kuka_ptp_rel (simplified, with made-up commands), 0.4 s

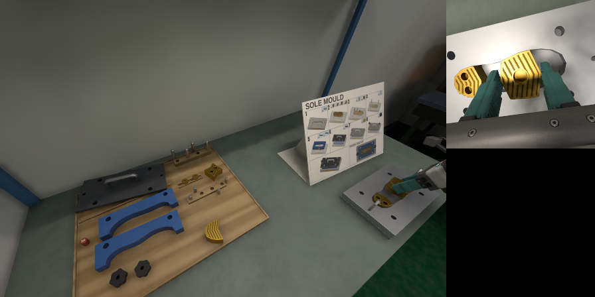R joints 121 103 -124 106 105 -34 160, 461 -526 71, 36 -4 -93, -14 -99 -2, 53. Torso joints 462. Base. Head -35 42. Camera 511 147 540, 61 -42 -67, -57 -82 0

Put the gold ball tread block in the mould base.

PTP_REL {A1 -1.22, A2 -1.44, A3 -2.40, A4 -1.27, A5 -1.05, A6 2.01, A7 0.04}
GRIP(43.2)
